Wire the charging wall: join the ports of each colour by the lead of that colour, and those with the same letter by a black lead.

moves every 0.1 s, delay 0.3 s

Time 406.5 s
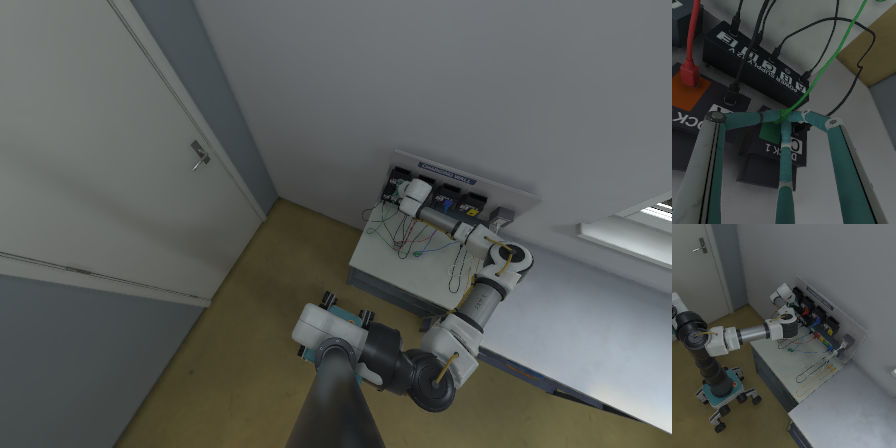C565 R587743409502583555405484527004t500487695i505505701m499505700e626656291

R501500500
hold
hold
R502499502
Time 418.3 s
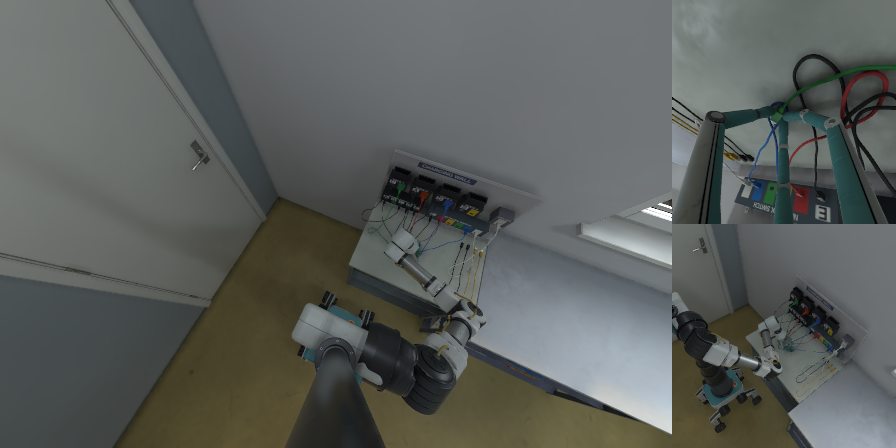C566 R615793342548587507487500599009t500478700i503503700m494503701e621717257

Rt500550475i444467452m559468451
Rt500548476
R499499500t500546477
Ri447466454
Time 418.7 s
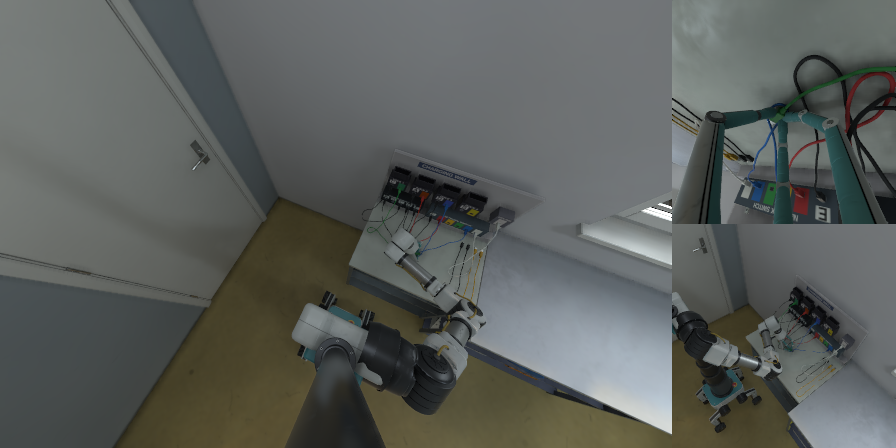C566 R615793342548587507487500599004t500483697i501502700m495501701e621717257

hold
Rt500544479
Ri449465455
R499494500i450465456
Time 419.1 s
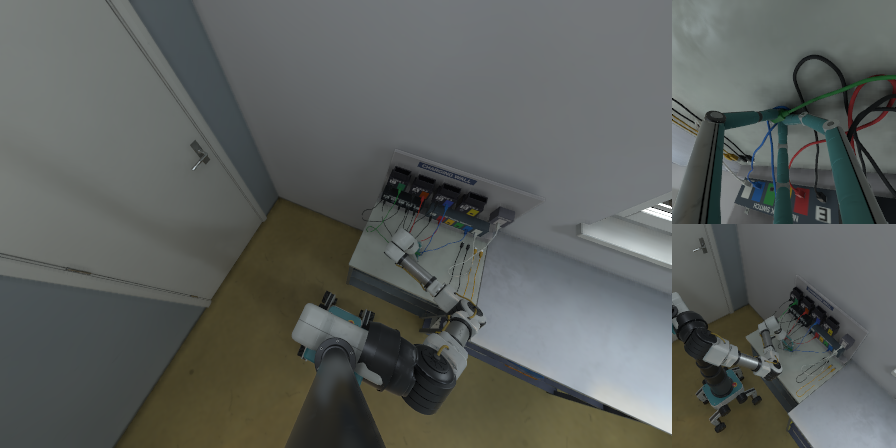C566 R615793342548587507487500599005t500485696i498504698m493502701e621717257

R499486500
R499481500
R499481499i456465458
R499486499i462466461
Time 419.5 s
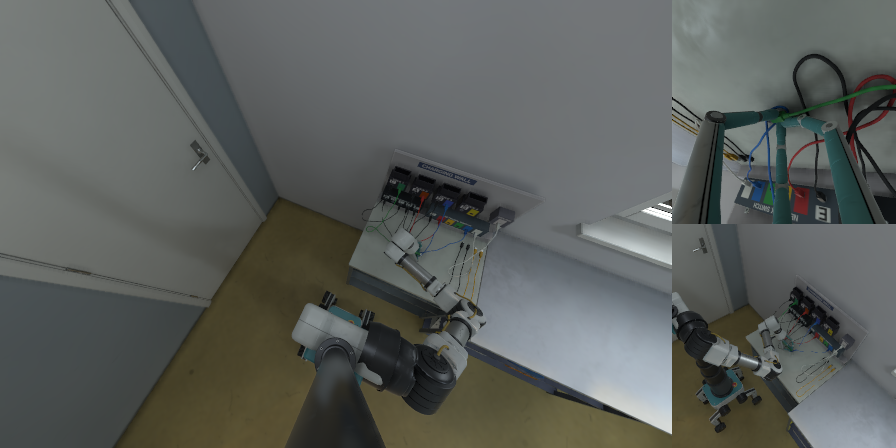C566 R615792342548587507487500599011t500485696i491504697m489499701e621717257

R499491499t500512495i488482487m534499480
Rt500505501i501490503m523503492
Ri500489500m523503490
Rt500507498i498487494m526501485
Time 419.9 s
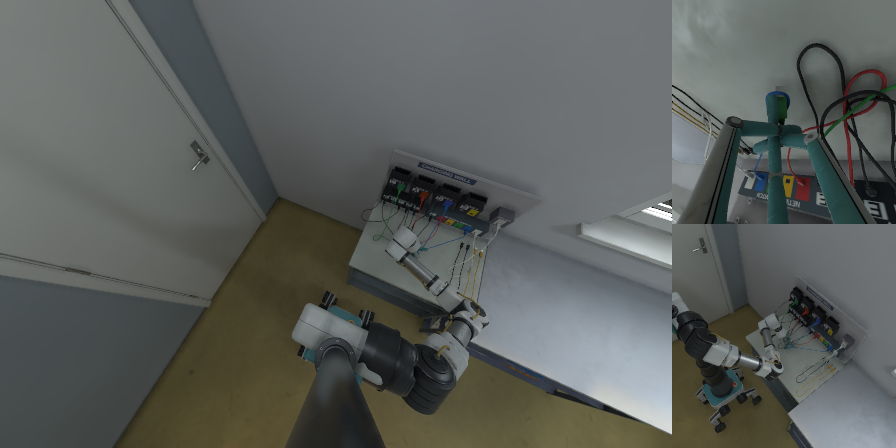C566 R615787342548587507487500599060t500522680i455485670m525470676e622716257

Rt500508496i497486491m526500482
Ri497486492
Ri496489493m525498482
Rt500498502i507495502m515503492
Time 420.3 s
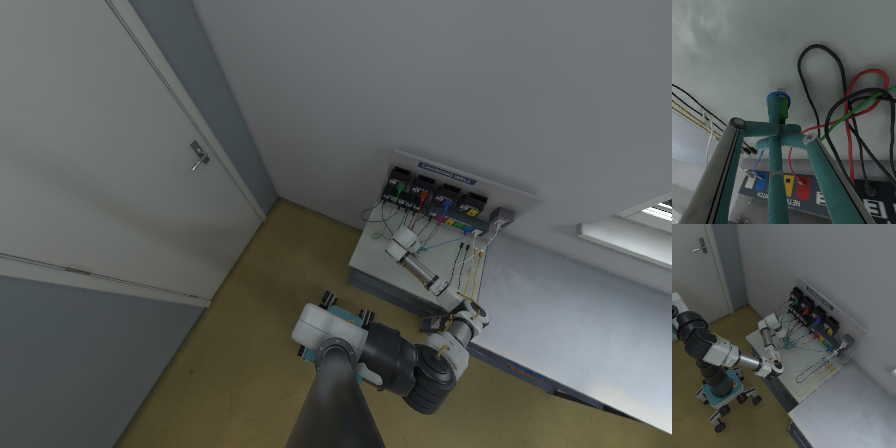C566 R615787342548587507487500599058t500522683i456486675m523471681e622716257

R499498500t500473512i536512518m484520510
Rt500457516i558528524m458535518
R499498500t500456515i561530522m452539517
Rt500457510i554525514m459540511
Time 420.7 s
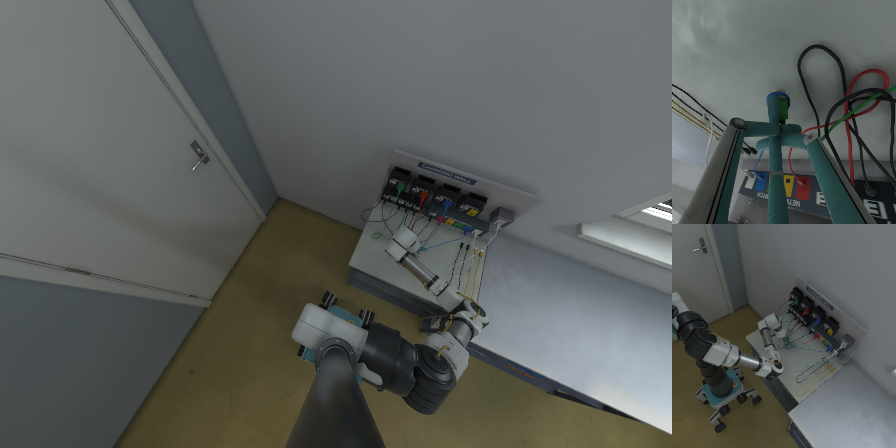C566 R615787342548587507487500599050t500519685i460490678m520472683e622716257

Rt500457507i556525511m476534504
Rt500477502i537513504m496511500
Rt500501500i504498500m506500500
Rt500508500i491494500
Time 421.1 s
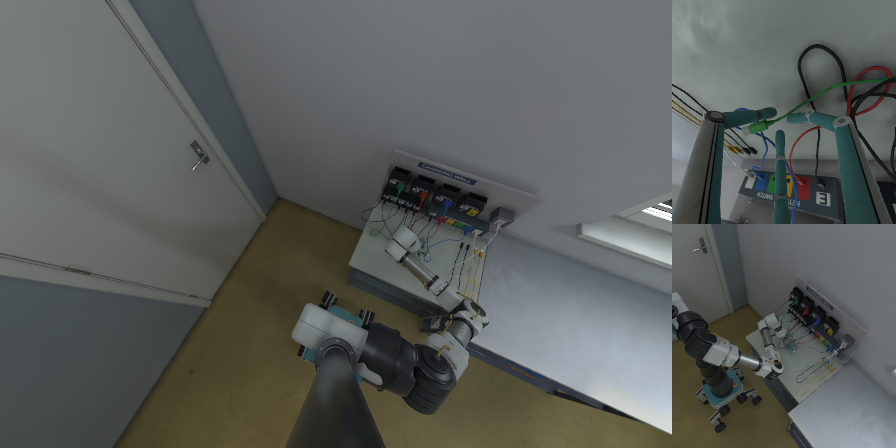C566 R615787342548587507487500599058t500465700i528519700m466516700e622716257

Rt500508500i489495500m504497500
hold
hold
hold
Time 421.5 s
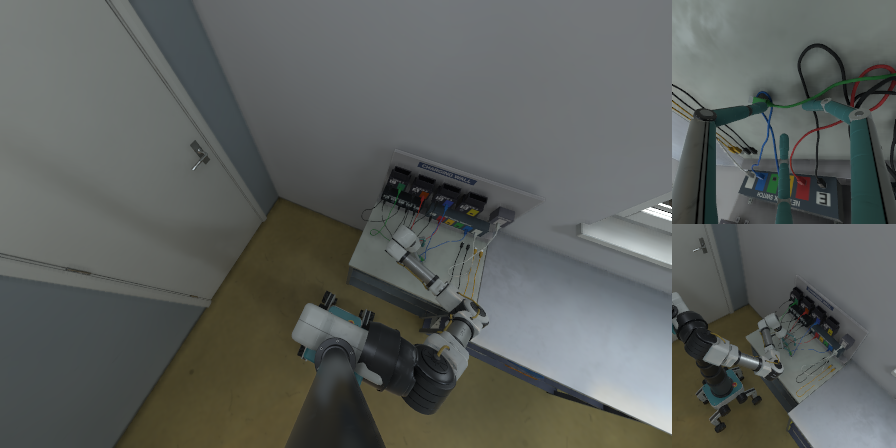C566 R615787342548587507487500599053t500467700i530517700m472517700e622716257

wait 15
R500498499
hold
hold
hold
Rt500505500i494496500m507496500
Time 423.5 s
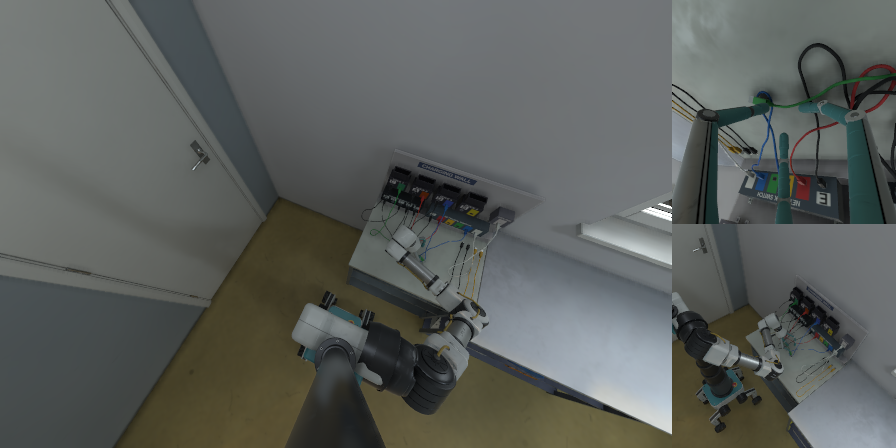C566 R615787342548587507487500599051t500469700i528516700m472516700e622716257

Ri484491501m515491502
Ri484491501m515491501
Ri485492499m515491499
hold
hold
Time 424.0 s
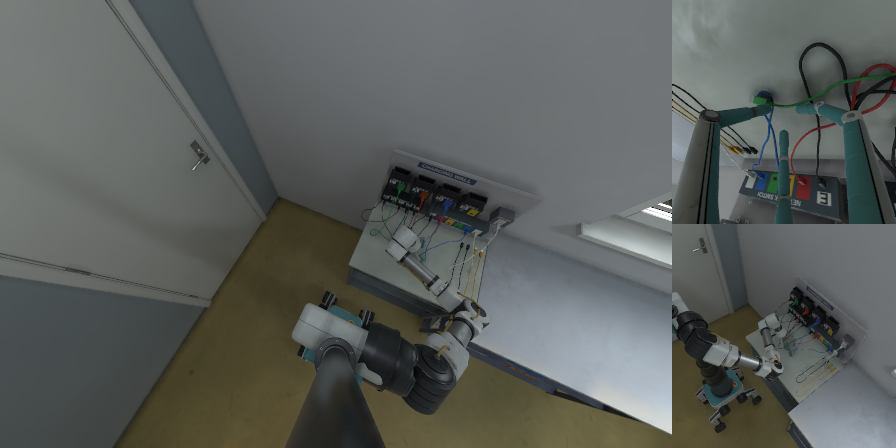C566 R615786342548587507487500599031t500473700i517510701m482510701e622716257

hold
hold
hold
hold
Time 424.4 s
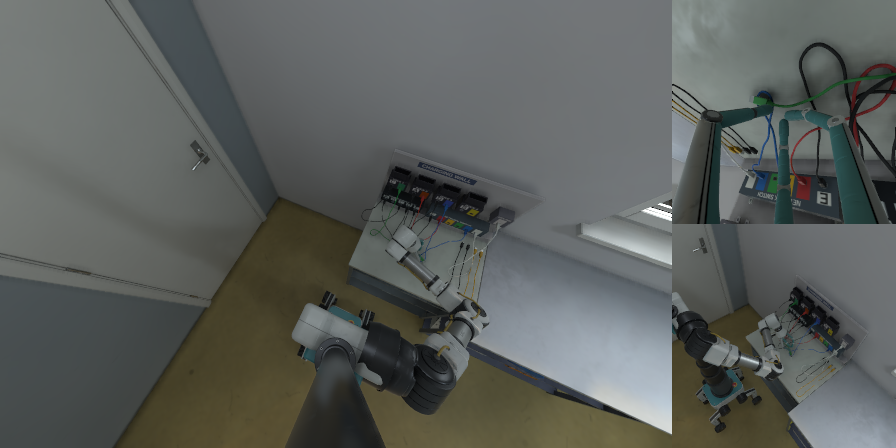C566 R615786342548587507487500599014t500474700i506504700m494503699e622716257

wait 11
R500499500500504500500
R501499500500508499500
R502499499499514499500
R503498499499518498500
R504498499499521498500
R505498499499522498500
R505498499499522498500
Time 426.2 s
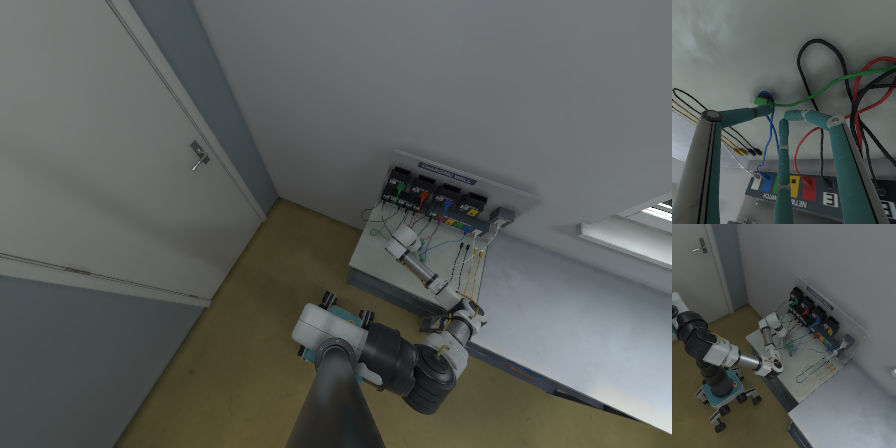C566 R616787342549587501497500600014t500474700i506504700m494503699e619717260

R505498498499522498500
R505498498499522498500
R506498498499522497500
R506498499499521497500e489498516
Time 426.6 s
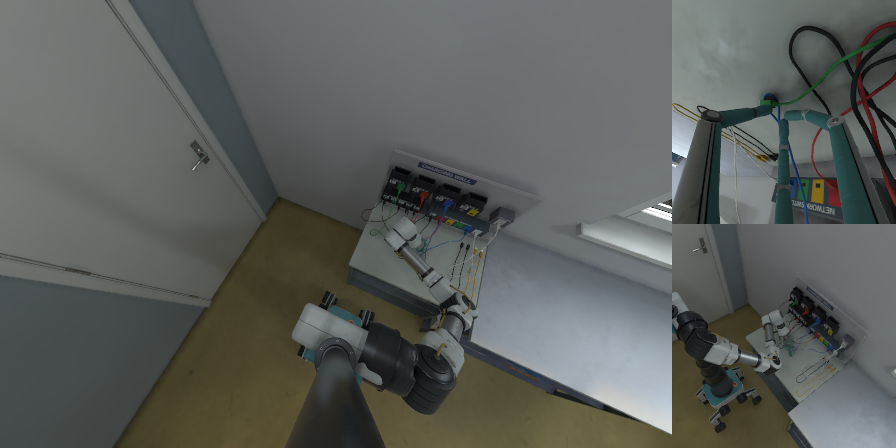C566 R618786341550586489520501598014t500474700i506504700m494503699e615719264

R506498498499521498500e493494517
R506498498499522498500e499487518
R507497497499522498500e503483518
R507497497499522498500e504481518
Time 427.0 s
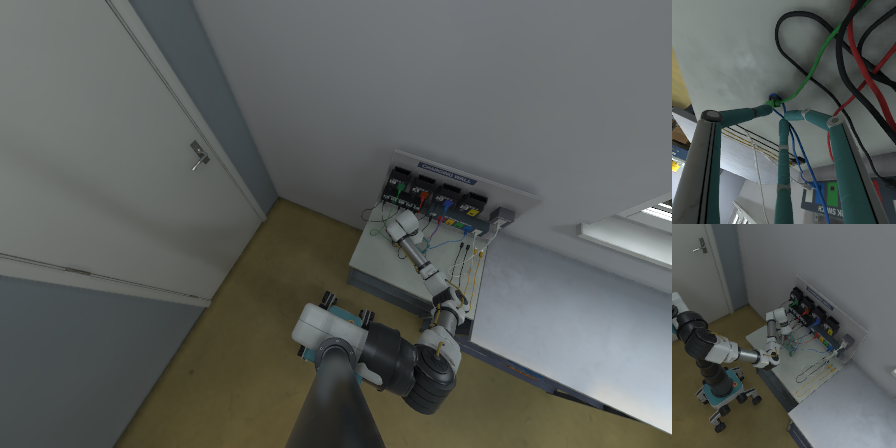C566 R620786339547585475545502589014t500474700i506504700m494503699e610719269

R507497498500522498500e503482516
R506498497500521498500e501485515
R506498497500519498500e500487513
R504498497499515499500e499490510
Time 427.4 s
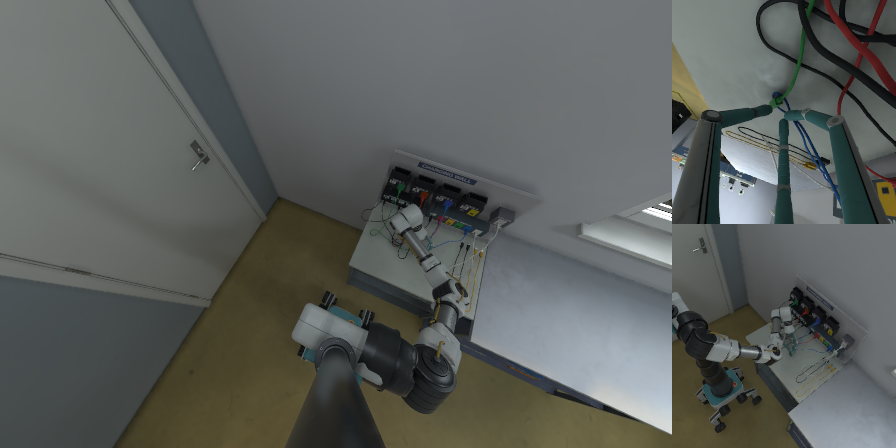C566 R623785337540583461569501573014t500474700i506504700m494503699e611713277

R503498498500512499500e499493508
hold
hold
hold
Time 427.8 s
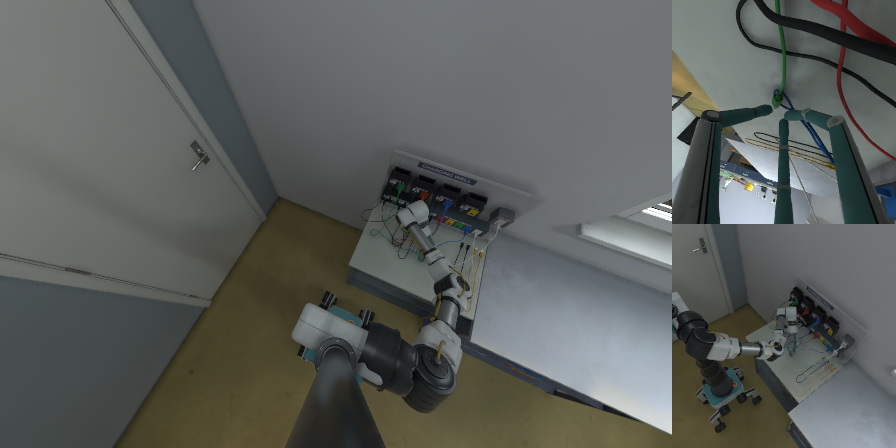C566 R624785336532582452583500556014t500474700i506504700m494503699e610710280

R499498499500500500500
hold
hold
hold
R497498499503499498500e507498495
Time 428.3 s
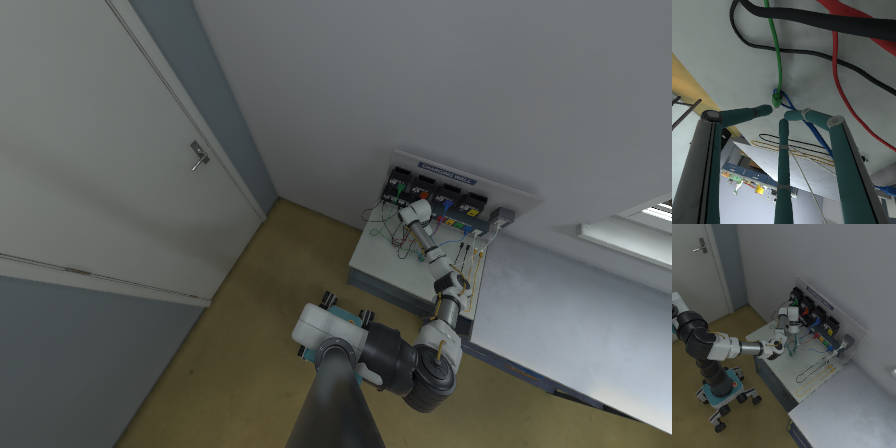C566 R625785336530582451585500552014t500474700i506504700m494503699e610709281

R494498497507498495500e516496488
R492497496512497492500e523495481
R490497493515496490500e526495476
R489497493517496489500e523498474
R488498492518496489500
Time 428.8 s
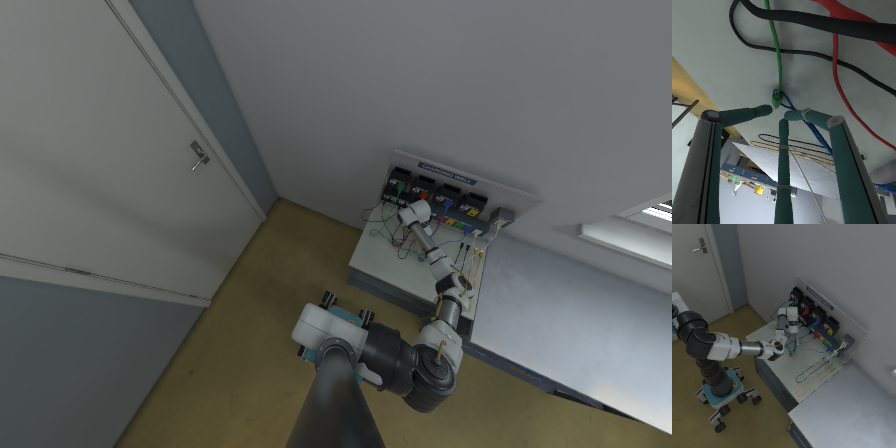C566 R624785335532583454585496553014t500474700i506504700m494503699e613709279

R487498492518496489500
R487498492518495489500
R487498493518495488500
R488499493518495488500
